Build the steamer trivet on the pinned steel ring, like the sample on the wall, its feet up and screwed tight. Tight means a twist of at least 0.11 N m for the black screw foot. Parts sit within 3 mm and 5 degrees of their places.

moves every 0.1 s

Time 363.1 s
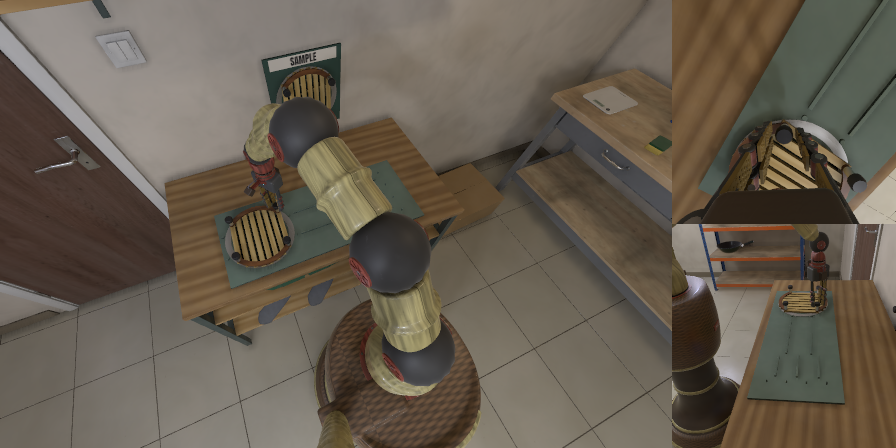C560 R446721398500600500590500456037e491581334

R502498499500443500500
R501498499500443500500
R501498499501443500500
R501498500501443500500
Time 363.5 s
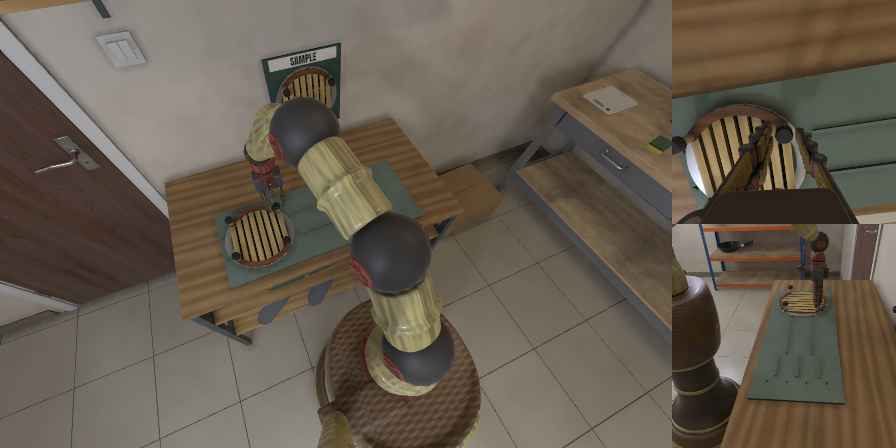C560 R446721398500600500593500537037e491580334

R501498499501444499500
R501498500500444499500
R501498499500443500500
R502499500500443500500
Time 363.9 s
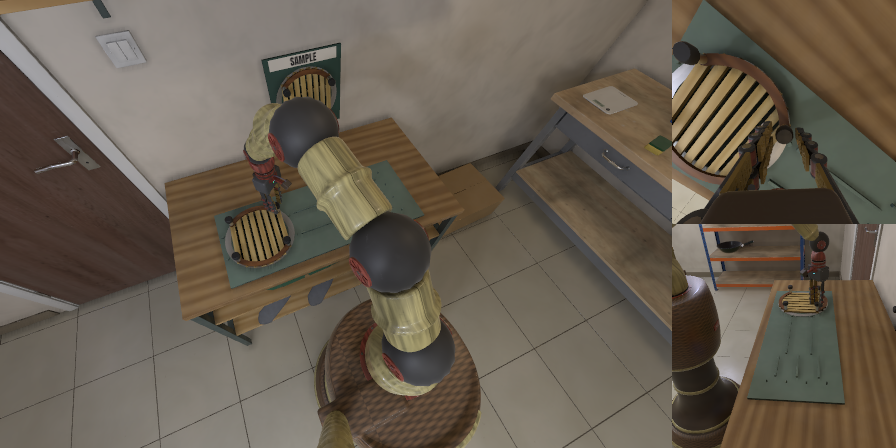C560 R446721398500600500535500594037e491581334

R502499499501443500500
R501498499501443500500
R501498499501444500500
R501498500501444499500
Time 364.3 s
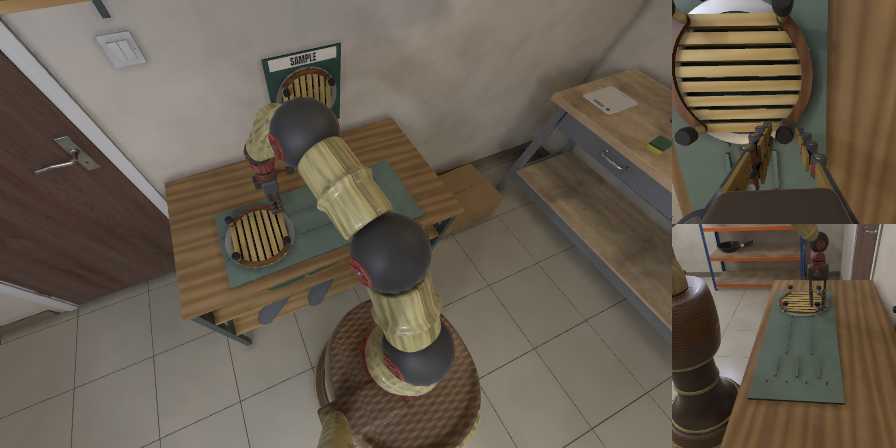C560 R446721398500600500454500589037e491580334

R501498500500443499500
R501498499500443500500
R502498499500443500500
R502498499501443500500
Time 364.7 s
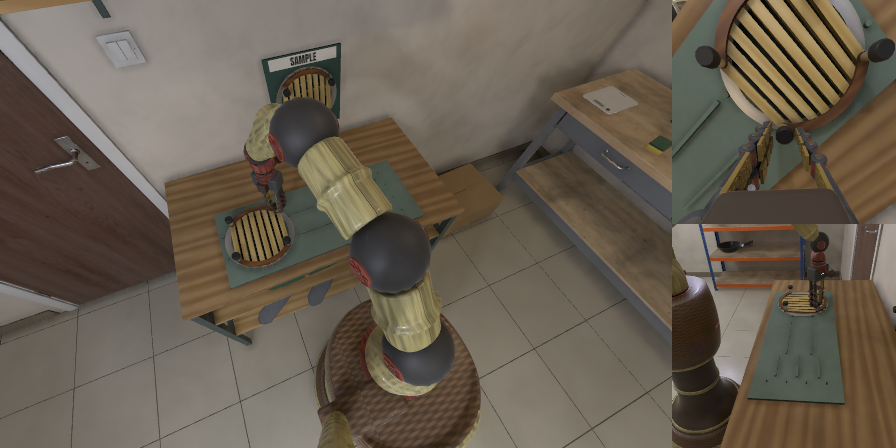C560 R446721398500600500403500525037e491581334

R501498500501444500500
R501498499500452500500
R501498500500466500500
R501498500500481500500
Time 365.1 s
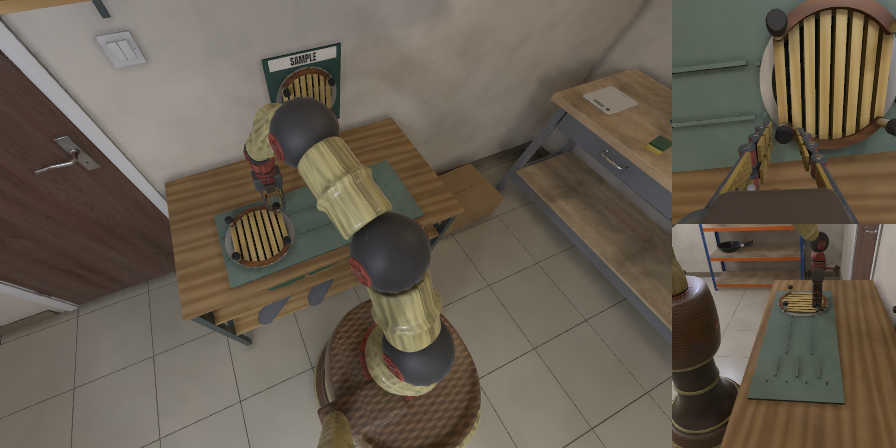C560 R446721398500600500407500464037e491580334

hold
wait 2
R502498499500500500484
hold
hold
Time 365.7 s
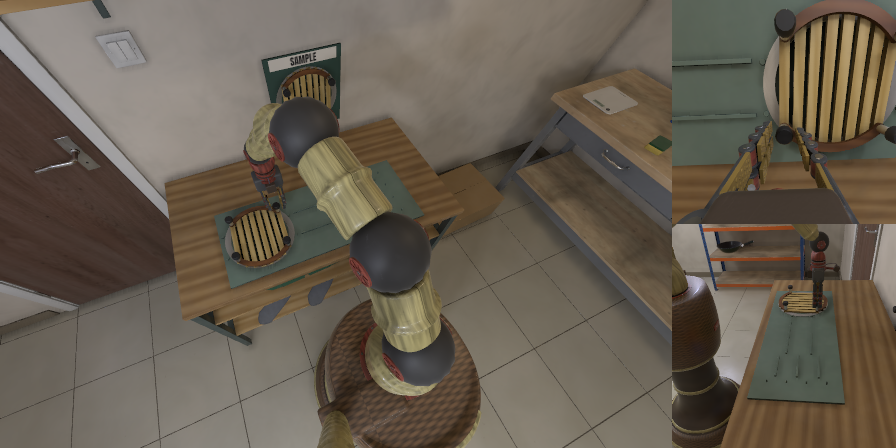C560 R446721398500600500408500461037e491580334

hold
hold
hold
hold
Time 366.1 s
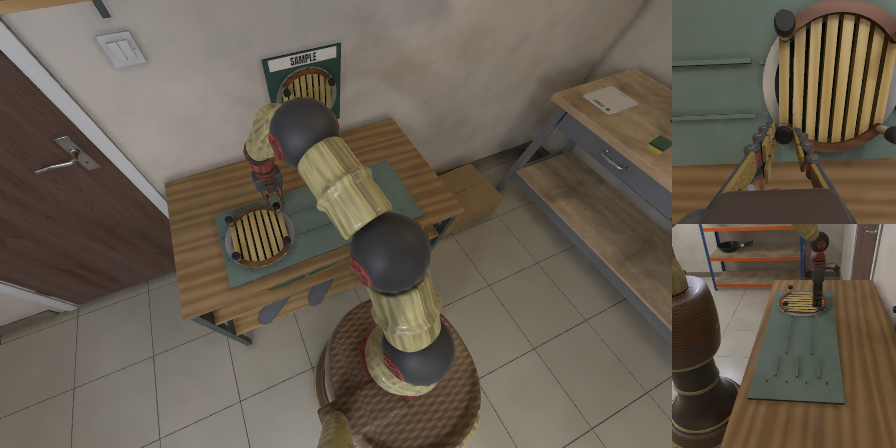C560 R446721398500600500408500462027e491581334

hold
R501499500500504500500
R501499500500512500500
R501500500500525501500
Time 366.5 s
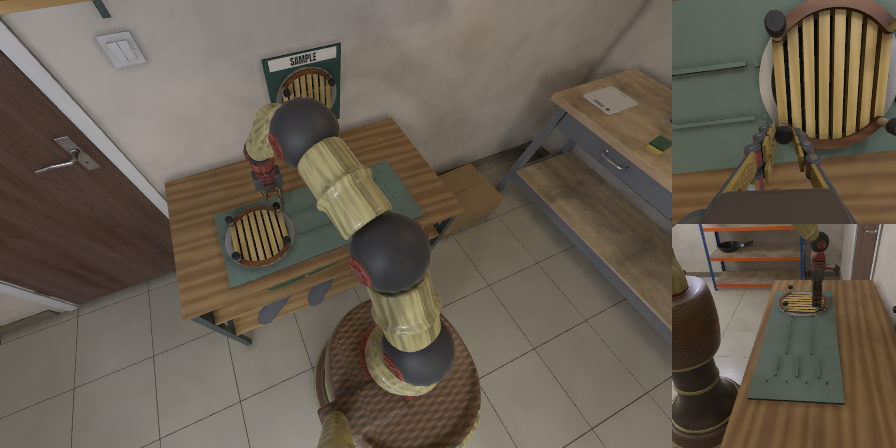C560 R446721398500600500404500473027e491581334

R501500500500542501500
R501500500500553501500
R502500500500556501500
R502500500500557501500
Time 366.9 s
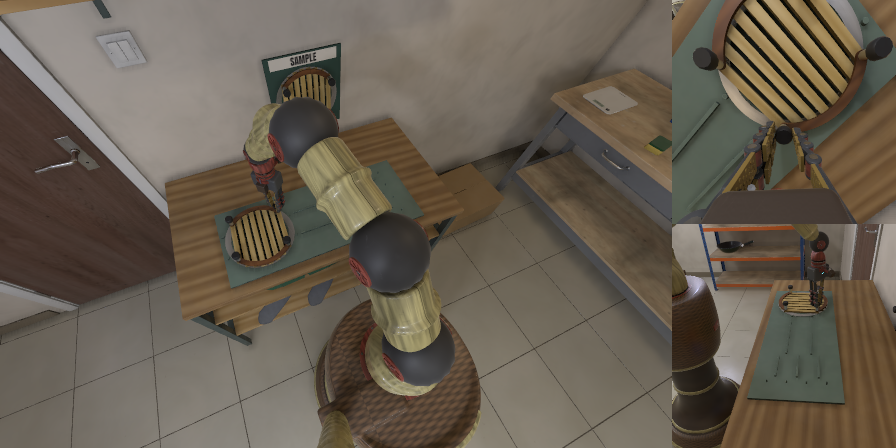C560 R446721398500600500411500547027e491581334

R502500500500557501500
R502500499500557501500
R502500499500557501500
R502500499500558501500
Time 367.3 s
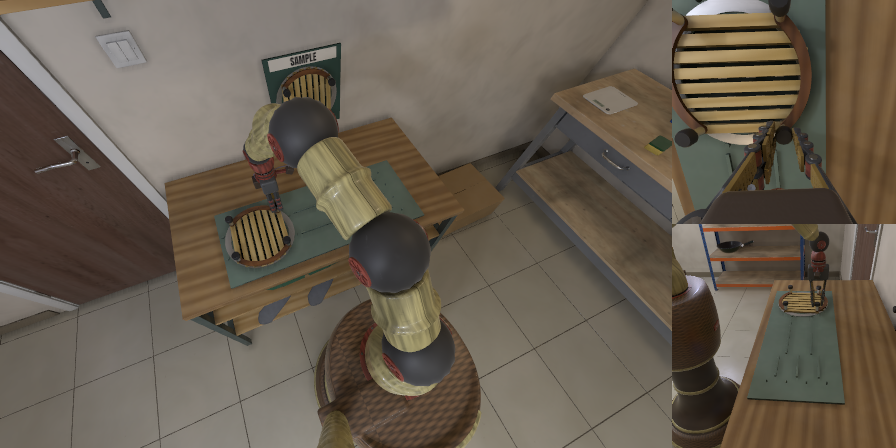C560 R446721398500600500475500597027e491581334

R502500499500558501500
R502500499500557501500
R502500499500557501500
R502499498500557501500
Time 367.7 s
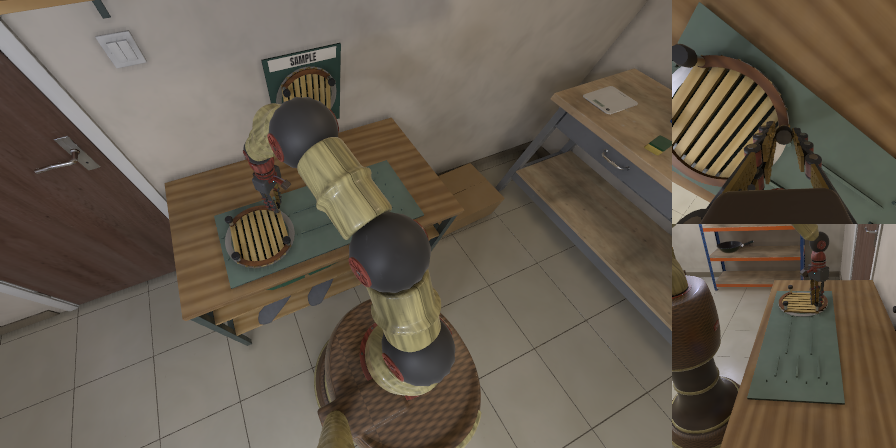C560 R446721398500600500556500583027e491581334

R502499498499557501500
R502499498499557501500
R502499498499557501500
R502499498499557501500
